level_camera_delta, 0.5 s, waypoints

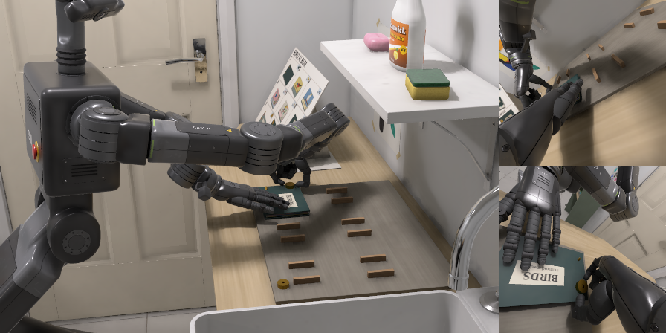R 84 758 1601, 0 100 2, -94 -1 35, 18, tips 17 24 106, 17 70 108, 6 44 74, -10 40 66, -21 39 59. L -26 792 1456, 22 98 5, -95 22 -23, 30, tips 56 -104 74, 26 -144 97, 4 -154 102, -18 -145 97, -40 -123 85. Base. Camera 1560, -1 40 92, 100 3 0

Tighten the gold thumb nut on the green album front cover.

R500500499499488499499t500499500i500501500m500500500r500500499l500501499 L497510500498500508485t500501500i500500500m501526521r500500500l500500500 B500500500
